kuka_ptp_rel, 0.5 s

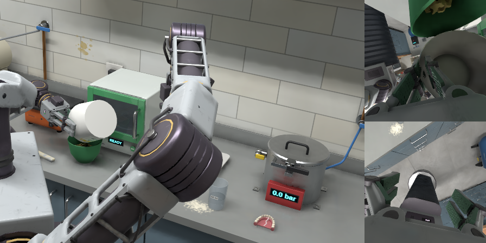R joints 139 13 -99 85 -43 97 -109, 426 64 402, 0 0 -100, 0 -100 0, 112. L joints 124 124 -112 79 148 -107 -89, 282 657 156, 42 -88 -23, 90 44 -2, 10. Torso joints 328. Camera 20 -925 929, 35 84 -42, 93 -35 8

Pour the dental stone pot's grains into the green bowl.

R: PTP_REL {A1 0.04, A2 0.06, A3 0.02, A4 0.11, A5 0.01, A6 -0.03, A7 0.06}
L: PTP_REL {A1 -5.35, A2 -7.69, A3 4.94, A4 6.74, A5 -9.94, A6 -1.05, A7 -0.92}
L: GRIP(0.4)
